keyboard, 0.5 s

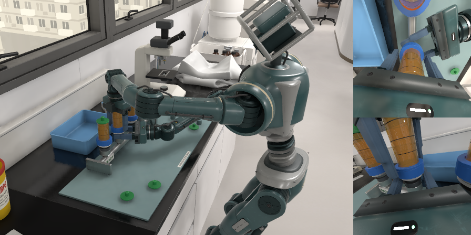R -226 713 1255, -100 0 -9, -9 -2 100, 49. L -221 676 1253, 0 100 1, 83 0 -56, 69. Base. Camera 1662, 1 45 89, 100 -3 0

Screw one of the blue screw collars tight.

R> x10 L> q3 x16
